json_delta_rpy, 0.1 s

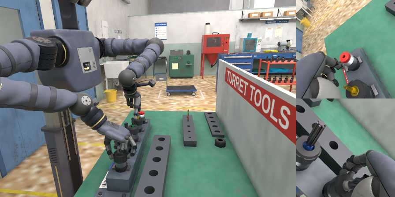R 382 -277 117, 0 1 -100, 94 33 0, 41, tips 9 18 124, 25 73 125, 7 75 125, -10 43 56, -22 42 51. L 345 20 153, 0 0 -100, 17 -99 0, 70, tips 15 12 123, 16 -101 125, 6 -44 75, -10 -40 66, -21 -39 60. Base. Camera 646 -811 494, -27 92 -29, 96 27 -4

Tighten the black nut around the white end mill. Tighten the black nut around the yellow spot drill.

{"right": {"grip": 0.28, "thumb": {"thumb_x": 1.8, "thumb_y": 1.0, "thumb_z": -0.2}}}
